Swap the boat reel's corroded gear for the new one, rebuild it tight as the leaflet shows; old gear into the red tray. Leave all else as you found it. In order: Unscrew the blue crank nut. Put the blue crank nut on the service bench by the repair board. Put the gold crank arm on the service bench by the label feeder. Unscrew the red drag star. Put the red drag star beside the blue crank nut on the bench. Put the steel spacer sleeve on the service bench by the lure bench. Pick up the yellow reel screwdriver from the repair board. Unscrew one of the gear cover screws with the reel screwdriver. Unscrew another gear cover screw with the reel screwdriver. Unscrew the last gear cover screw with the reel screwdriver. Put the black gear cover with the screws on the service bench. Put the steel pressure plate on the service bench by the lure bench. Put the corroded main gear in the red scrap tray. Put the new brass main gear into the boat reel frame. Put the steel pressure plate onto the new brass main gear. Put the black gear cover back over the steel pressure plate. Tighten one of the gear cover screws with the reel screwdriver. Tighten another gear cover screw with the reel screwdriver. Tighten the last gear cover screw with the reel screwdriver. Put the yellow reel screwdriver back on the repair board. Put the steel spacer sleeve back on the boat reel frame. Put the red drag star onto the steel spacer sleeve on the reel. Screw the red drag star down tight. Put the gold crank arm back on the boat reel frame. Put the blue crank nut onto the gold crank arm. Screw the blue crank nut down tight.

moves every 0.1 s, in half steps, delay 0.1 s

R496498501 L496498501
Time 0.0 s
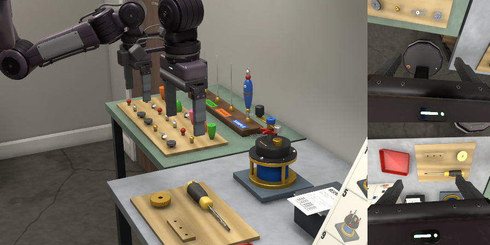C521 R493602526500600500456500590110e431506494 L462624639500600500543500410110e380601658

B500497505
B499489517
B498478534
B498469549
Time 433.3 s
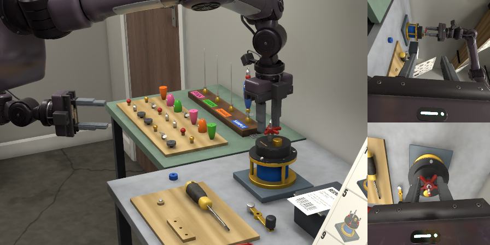C521 R543632589499600500587501550033e503535533 L444627611598500480500400500050e307607601

R506498501500614498500
R506498501500614498500
R506498499500614498500
R505498497500614498500
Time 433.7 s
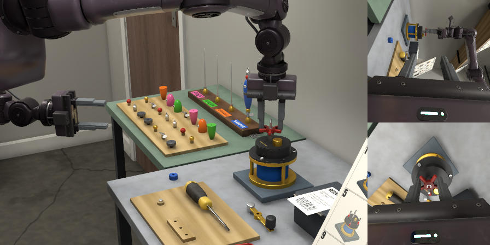C521 R544632589499600500594501467033e504539533 L444627611598500480500400500050e307607601

R503498496500616498500e500504500
R503498494500614498500
R501498494500614498500
R499498494500614498500
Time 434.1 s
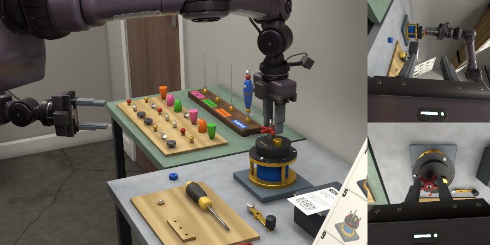C521 R546632588500600500526501403033e504542531 L444627611598500480500400500050e306607601

R497498493500614498500e499502496
R495498493500614500500
R495498495500616500500
R493498495500616500500e498496500
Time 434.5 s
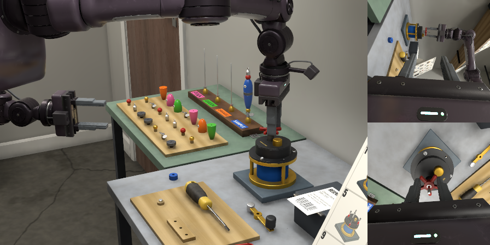C521 R545632586500600500443500418033e503543529 L444627611598500480500400500050e307607601

R493498497500614500500e500492502
R490498498500614500500
R490498500500614500500e498500498
R489498502500614500500e500494502
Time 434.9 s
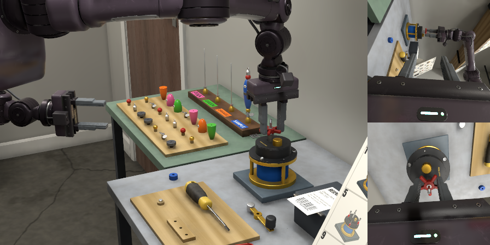C521 R544632585500600500400500491033e503542528 L444627611598500480500400500050e307607601

R489498502500614500500e501500506
R491498504500616500500e501500504
R491498506500616500500e501498506
R493498507500614500500e502502511
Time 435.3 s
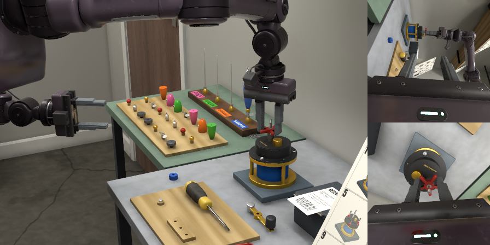C521 R542632586500600500429500571033e503542528 L444627611598500480500400500050e307607601

R494498509500614500500e502508509
R496498509500614500500e502508509
R497498507500602500500e502510511
R497498506500562500500e501504504
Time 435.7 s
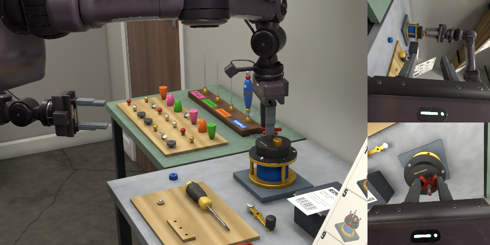C521 R542632587500600500497500600033e503543529 L444627611598500480500400500050e307607601

hold
hold
hold
R498498502500500500535
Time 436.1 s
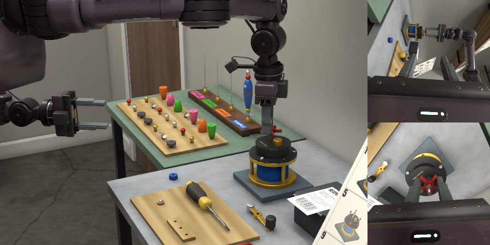C521 R542632588500600500525500597033e503543529 L444627611598500480500400500050e306607601

hold
hold
hold
hold
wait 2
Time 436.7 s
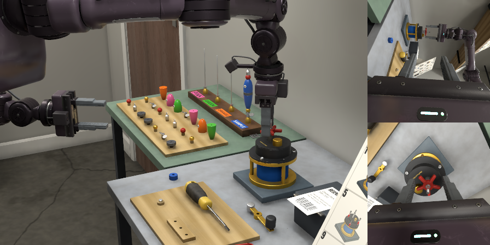C521 R542632588500600500525500597068e503543530 L444627611598500480500400500050e306607601

hold
R498498498500488500500
R505498497500446500500
R511498498500406500500
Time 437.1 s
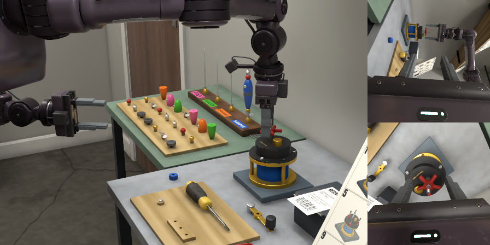C521 R542632588500600500521500598068e503543529 L444627611598500480500400500050e306607601

R507498497500390500500
R500498500500386500500e501488506
R498496500500384500500
R498496500500386500500
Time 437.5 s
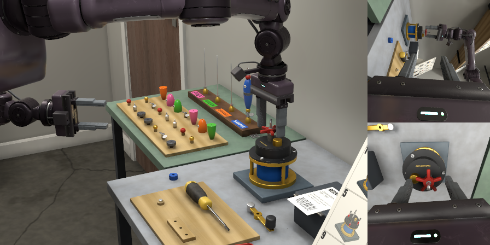C521 R544633588500600500438500578068e503541531 L444627611598500480500400500050e306607601

R498498500500386500500e500488502
R496498499500386500500
R496498499500386500500
R498498500500386498500e499488504
